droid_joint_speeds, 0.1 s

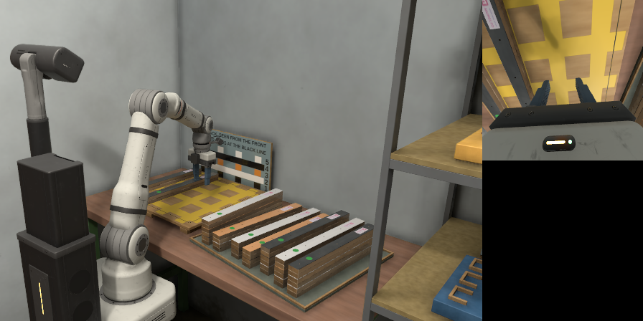R joints -13 17 98 0 65 20, 548 117 107, -1 1 -100, -12 -99 0, 51. Torso joints 313. Base. Camera -692 -918 694, 79 54 -30, 57 -82 2

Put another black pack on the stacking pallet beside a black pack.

[0.44, -0.20, 0.21, -0.05, -0.01, -0.38, 0.53, 0.000, 0.000, 0.000, 0.00]
